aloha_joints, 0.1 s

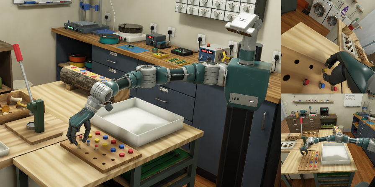R joints 88 56 -87 44 70 -58 29, 668 -576 51, -2 0 -100, 80 -59 -1, 22, tips 15 28 124, 24 65 125, 6 66 125, -10 40 66, -22 39 60. Torso joints 614. Base. Camera 1940 121 800, -89 -31 -34, -35 93 6
[1.538, 0.977, -1.513, 0.772, 1.224, -1.012, 0.515, 0.23, 0.015, 0.028, 0.124, 0.024, 0.065, 0.125, 0.006, 0.066, 0.125, -0.010, 0.040, 0.066, -0.022, 0.039, 0.060, 0.614, 0.000, 0.000, 0.000]

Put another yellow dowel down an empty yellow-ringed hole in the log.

[1.510, 0.978, -1.509, 0.772, 1.222, -0.987, 0.524, 0.16, 0.015, 0.032, 0.124, 0.024, 0.061, 0.125, 0.006, 0.061, 0.125, -0.011, 0.040, 0.066, -0.021, 0.039, 0.060, 0.614, 0.000, 0.000, 0.000]
